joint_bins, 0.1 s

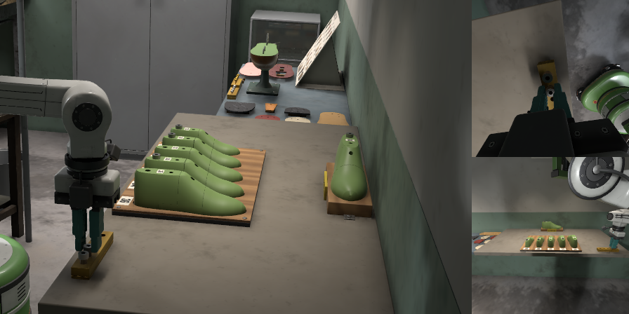R joints 48 72 -105 115 68 -85 109, 795 36 45, 0 1 -100, -63 -78 0, 15. Torso joints 474. Base. Camera 1854 -397 566, -79 53 -31, 55 84 5

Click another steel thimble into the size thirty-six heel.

127 133 131 131 134 127 131 1 128 128 128 128
